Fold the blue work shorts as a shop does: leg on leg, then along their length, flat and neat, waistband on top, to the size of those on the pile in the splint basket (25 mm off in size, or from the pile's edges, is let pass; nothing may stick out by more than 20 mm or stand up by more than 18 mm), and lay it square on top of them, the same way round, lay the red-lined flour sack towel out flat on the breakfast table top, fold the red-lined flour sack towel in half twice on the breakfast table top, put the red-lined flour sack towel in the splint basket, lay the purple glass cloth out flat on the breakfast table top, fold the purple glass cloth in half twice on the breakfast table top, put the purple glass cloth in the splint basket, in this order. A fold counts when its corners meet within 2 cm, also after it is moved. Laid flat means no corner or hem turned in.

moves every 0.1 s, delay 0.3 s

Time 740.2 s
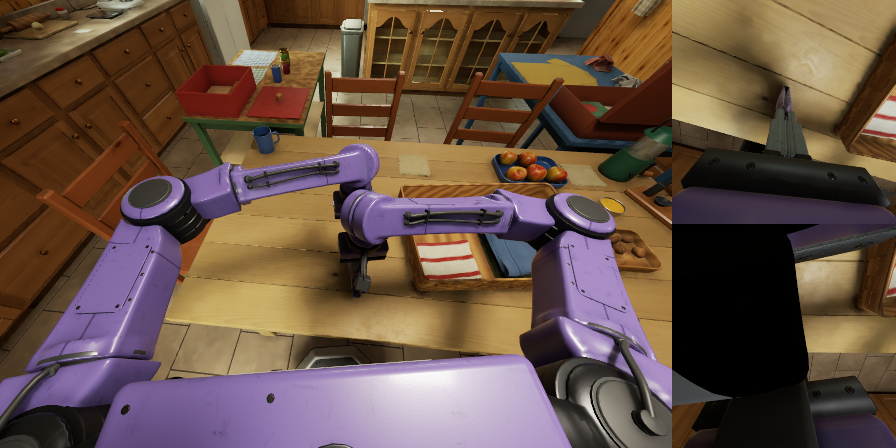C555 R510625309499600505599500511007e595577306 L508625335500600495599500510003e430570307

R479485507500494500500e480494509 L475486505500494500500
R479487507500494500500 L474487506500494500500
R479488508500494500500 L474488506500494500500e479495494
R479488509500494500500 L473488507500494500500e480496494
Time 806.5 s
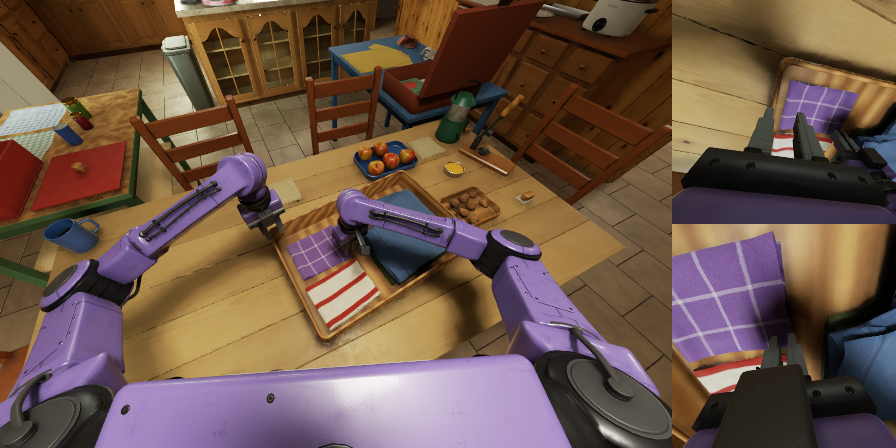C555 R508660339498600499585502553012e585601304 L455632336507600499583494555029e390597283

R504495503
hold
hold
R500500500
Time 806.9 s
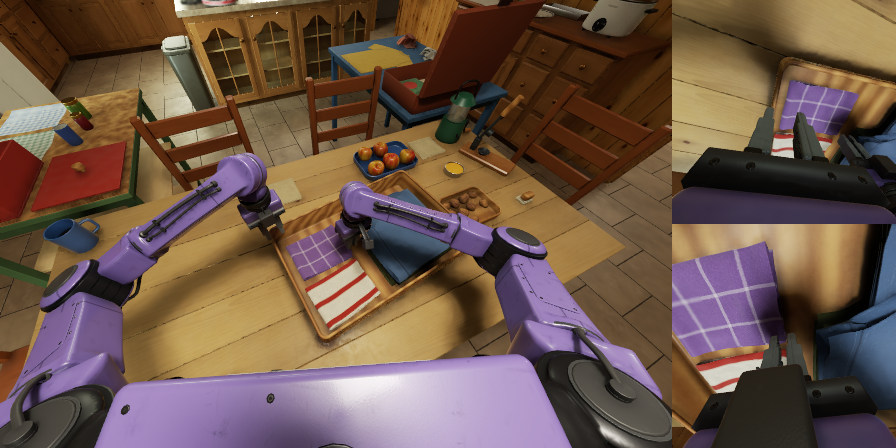C555 R510656341498600499585502553012e586599304 L455632336507600499583494555029e390597283

hold
R500498500500500500516 L500500499500500500540
R500490500500500499500 L496497496500500500540
R501478499 L491494492500500500540
R504464498501500498500e504482506 L484489486500500500526
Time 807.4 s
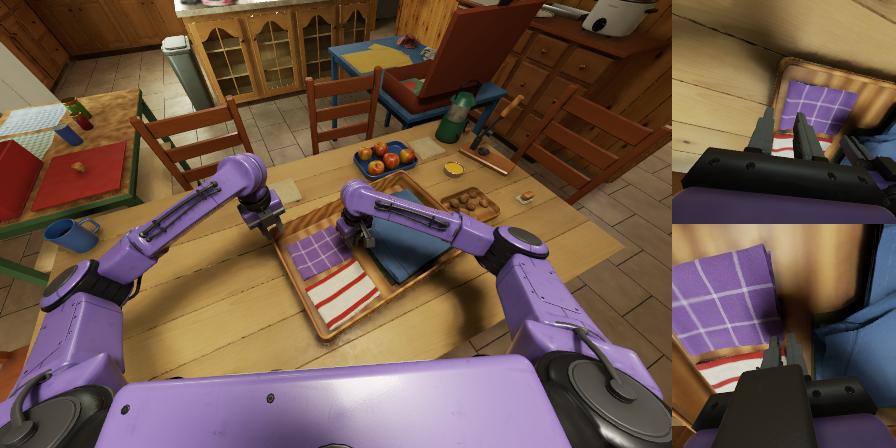C555 R510656342498600499585502553012e586599304 L455632336507600499583494555029e390597283

R507456496e509477505 L479486481
R514454491501502499500e514476502 L475485478500500501500
R518458488500503499500e520476498 L475486477500500503500
R516472489 L483491483
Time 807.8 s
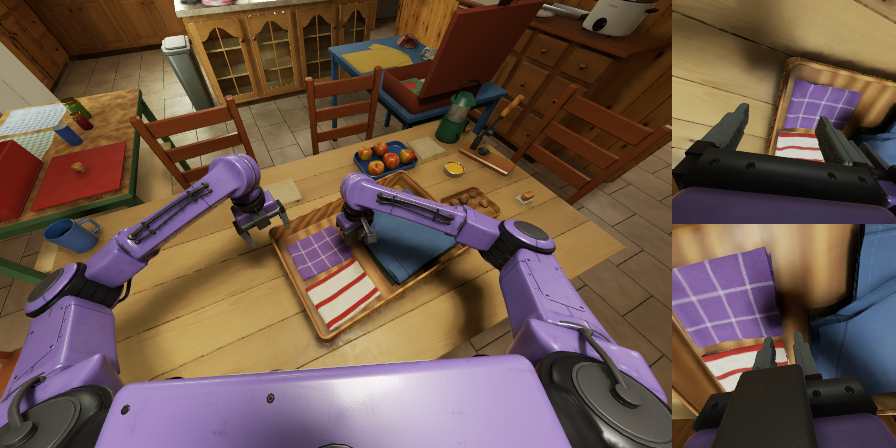C555 R511647341499600500585501553028e587595306 L451629333507600499583494555094e387595281

R509486494
hold
hold
hold
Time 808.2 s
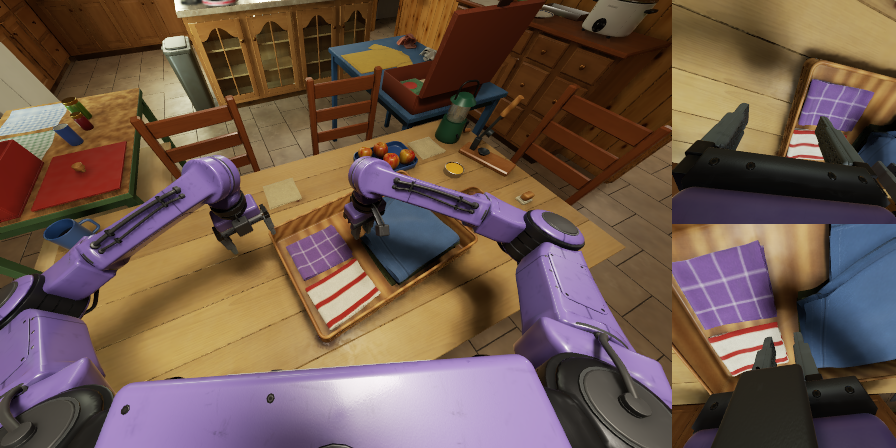C555 R516634338500600501586500551028e593588306 L444625326505600500584496555094e379591274

R512490492500502500540 L492496492500500501500
R525480483500503500540 L485492484501500502500
R536474476500504500540 L479490479501500503500
R539476473500504500526e538485475 L480490477501500503500e482482477
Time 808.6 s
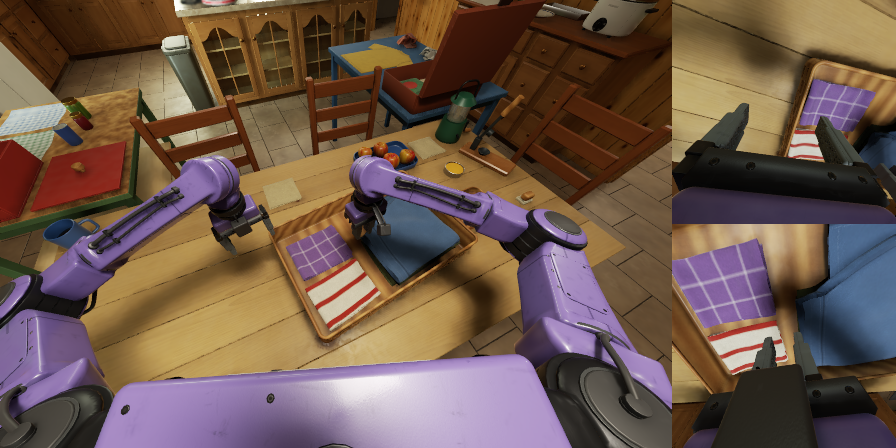C555 R516634338500600500586500551029e593587305 L444625326505600499584496555094e379590273

R541481473500505500500e538487471 L480492478500500503500
R542485473500506500500e538490466 L479494478
R543488473499506500500 L480495478
R544489472499506500500 L480494478
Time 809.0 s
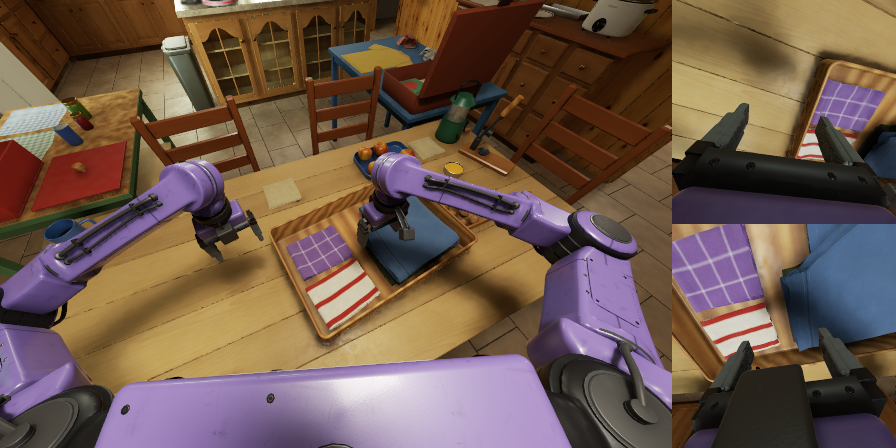C555 R528626331500600501588500547094e604581300 L437622319502600501584498555094e374586268

R544491472499506499500 L482494479e488481471
R545492472499506499500 L483495480
R545493472499506500500 L484496481
R545494472499506500500 L484497482
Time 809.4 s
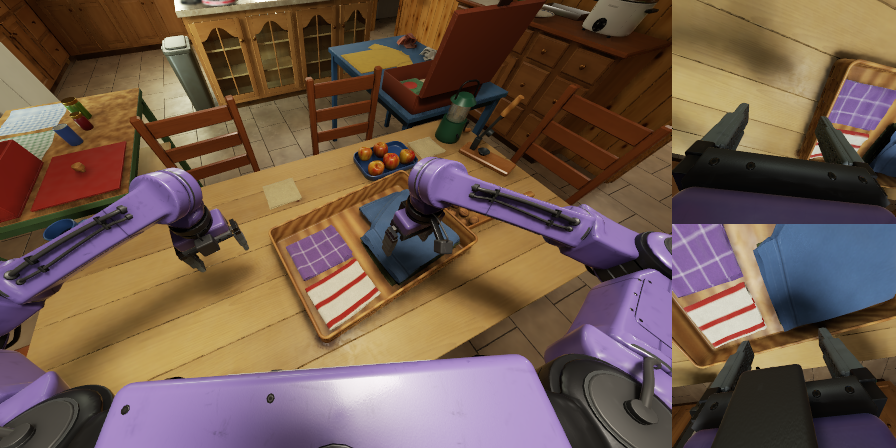C555 R543621321499600501591500540094e617577287 L430620311501600501584499555094e369581257

R545494473500506500500 L485497482
R544495474500506499500 L485497483
R535497480499505499500 L487498484
R520499489 L488499486
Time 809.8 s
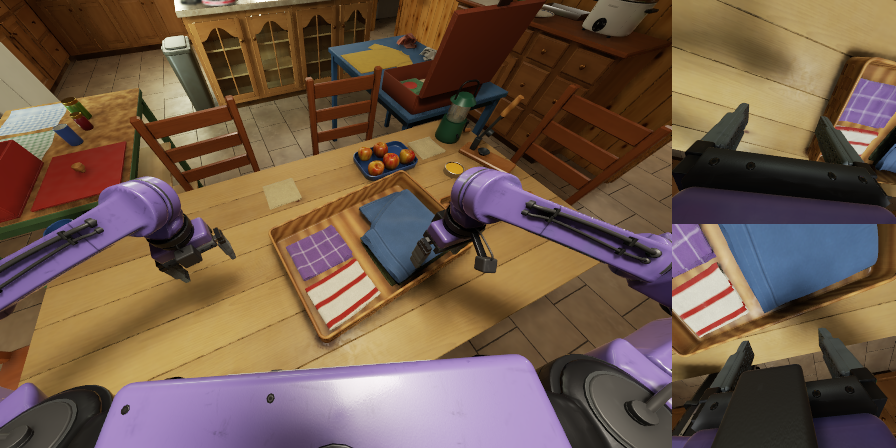C555 R557619313499600500594501534094e628572268 L425619306501600501584499555094e365574247

R508500497499501500500 L492500491
hold
L499500500
R500500500
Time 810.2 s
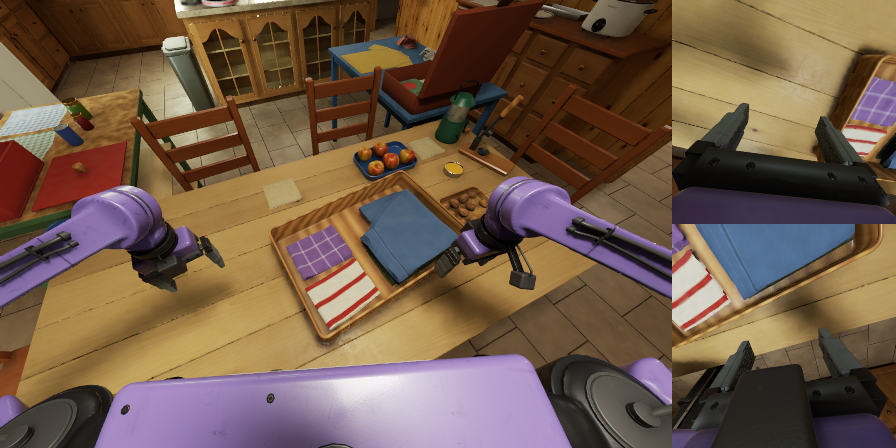C555 R569618306500600500596500529094e632568251 L420618300500600501584499555094e364569238

hold
hold
hold
hold
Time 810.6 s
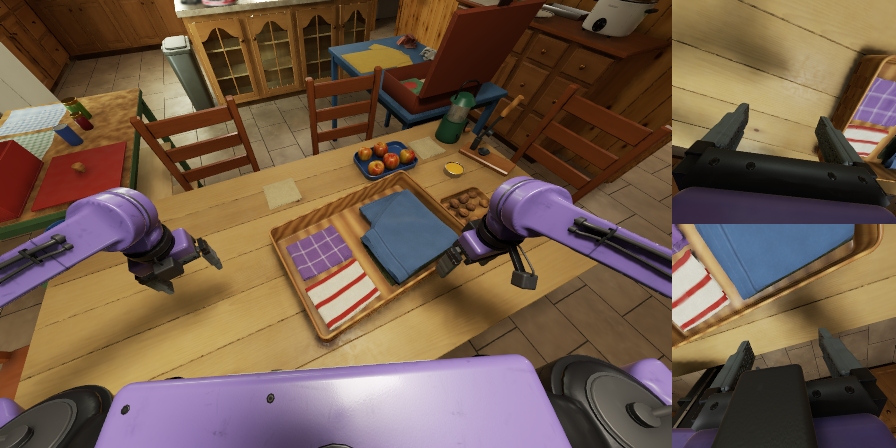C555 R570618306500600500596500529094e632568250 L419618299500600500584499555094e364568235

hold
hold
hold
hold
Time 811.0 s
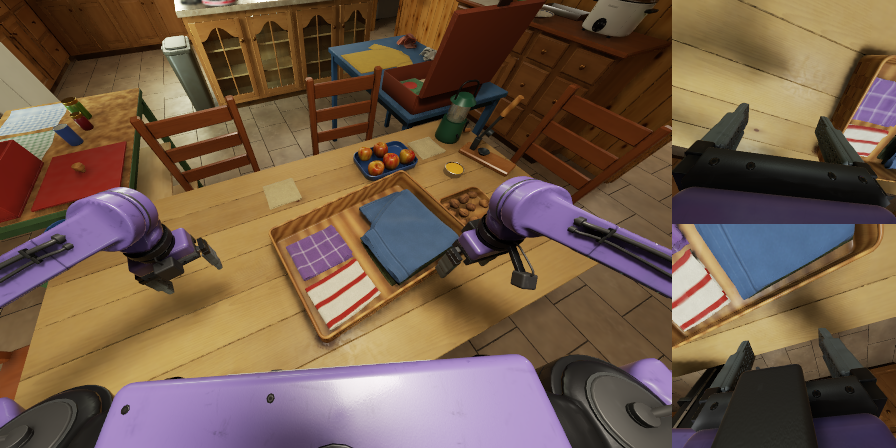C555 R570618306500600500596500529094e632568250 L419618299500600500584500555094e364568235

hold
hold
hold
hold
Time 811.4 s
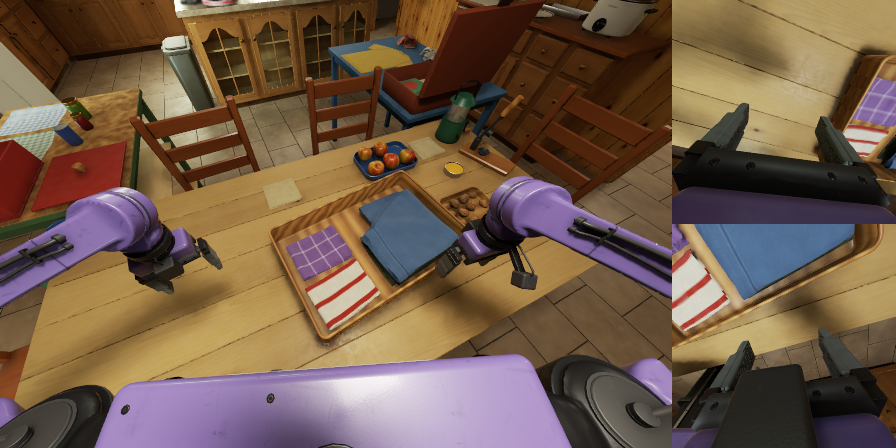C555 R570618306500600500596500529094e632568250 L419618299500600500584500555094e364568235

done
